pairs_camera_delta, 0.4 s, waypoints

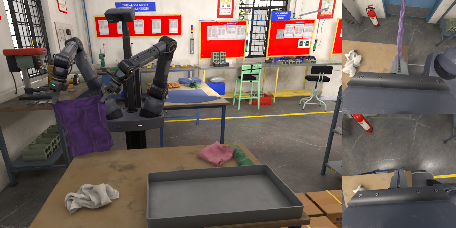R -631 -67 1200, -32 91 27, -9 -31 95, 2. L -375 -78 1221, -62 76 19, -9 -31 95, 2. Base. Camera 665, -3 -95 -32

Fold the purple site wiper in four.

R: position x=+1 y=+19 z=+2 rotation rx=+0.1 ry=+0.2 rz=-0.1 grip=-2 | L: position x=+0 y=+18 z=+2 rotation rx=+0.1 ry=+0.0 rz=+0.0 grip=-2 | base forward=+0 left=+0 turn_left=+0.0
